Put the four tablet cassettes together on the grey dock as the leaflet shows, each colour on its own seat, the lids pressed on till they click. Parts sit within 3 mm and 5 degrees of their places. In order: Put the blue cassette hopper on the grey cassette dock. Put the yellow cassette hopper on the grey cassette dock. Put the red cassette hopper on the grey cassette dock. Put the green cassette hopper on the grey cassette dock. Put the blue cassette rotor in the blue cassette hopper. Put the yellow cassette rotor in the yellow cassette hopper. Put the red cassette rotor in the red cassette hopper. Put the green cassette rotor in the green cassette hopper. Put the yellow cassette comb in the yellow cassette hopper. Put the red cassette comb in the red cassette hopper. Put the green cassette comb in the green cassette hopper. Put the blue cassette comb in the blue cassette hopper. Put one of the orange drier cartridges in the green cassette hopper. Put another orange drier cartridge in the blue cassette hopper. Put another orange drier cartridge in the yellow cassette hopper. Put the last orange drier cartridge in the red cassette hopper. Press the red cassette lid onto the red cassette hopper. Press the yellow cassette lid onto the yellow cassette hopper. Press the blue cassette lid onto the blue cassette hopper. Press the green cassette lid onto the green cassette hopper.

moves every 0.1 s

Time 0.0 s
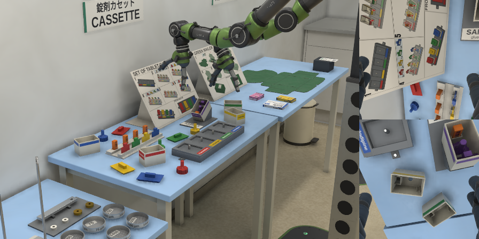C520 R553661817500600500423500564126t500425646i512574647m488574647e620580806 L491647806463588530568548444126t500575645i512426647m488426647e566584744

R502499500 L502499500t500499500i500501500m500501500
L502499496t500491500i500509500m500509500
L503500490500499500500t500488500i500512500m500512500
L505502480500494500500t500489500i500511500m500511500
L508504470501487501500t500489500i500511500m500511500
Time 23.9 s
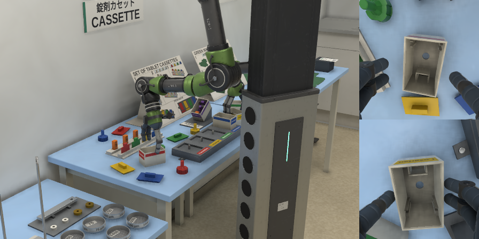C520 R567694819500600500420500440064t500460646i512541647m488541647e602607745 L473687702491598515548518414082t500550646i512451647m488451647e539605663

Rt500505500i500495500m500495500
Rt500505500i500495500m500495500
R500497500t500505500i500495500m500495500
R500492499t500502500i500495500m500495500
R500484499t500503499i500498499m500498499
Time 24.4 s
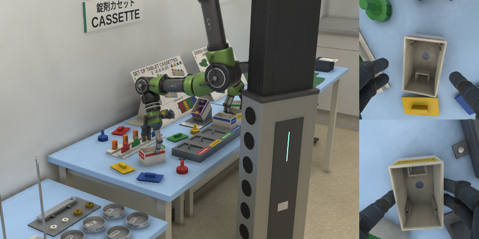C520 R567693819500600500420500440055t500464646i512536647m488536647e602607745 L473687702491598515548518414082t500550646i512451647m488451647e539605663

R499475496501499500500t500509498i500494499m500494499
R495462489501498500500t500514497i500491498m500491498
R489452479501497500500t500514497i500490498m500490498
R481448465501495501500t500514497i500489498m500489498
R475452453502494501500
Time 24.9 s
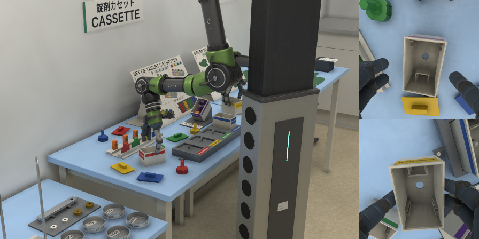C520 R562676811499600501423500436053t500466645i512536647m488536647e607608738 L473687702491598515548518414082t500550646i512451647m488451647e539605663

R470460443502493502500i500489498m500489498
R467469438502492502500
R466478434501491503500
R465485433501491503500
R464492432500491504500
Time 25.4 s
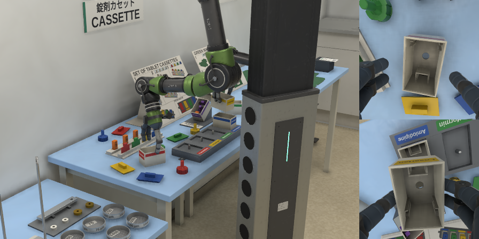C520 R548665785496600505431501428053t500466645i512536647m488536647e614609730 L473687702491598515548518414082t500550646i512451647m488451647e539605663

R463498432500491504500
R463505431500491504500
R463510432499491504500
R464517433498491502500
R465524437497492499500
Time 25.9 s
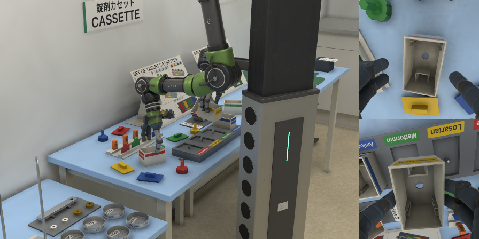C520 R534667760491600504440498420053t500466645i512536647m488536647e613609730 L473687702491598515548518414082t500550646i512451647m488451647e539605663

R470531447497493495500
R477534459497495492500
R485531474497496493500
R492524486498498495500
R498514494
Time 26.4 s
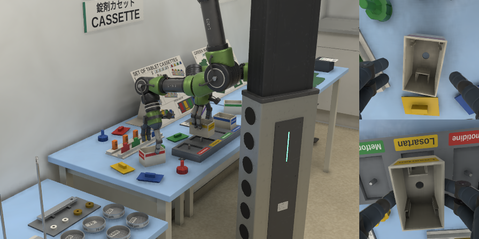C520 R524681743500600501446501416053t500466645i512536647m488536647e600608729 L473687702491598515548518414082t500550646i512451647m488451647e539605663

hold
hold
hold
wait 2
R501501501499500501500
R503504501
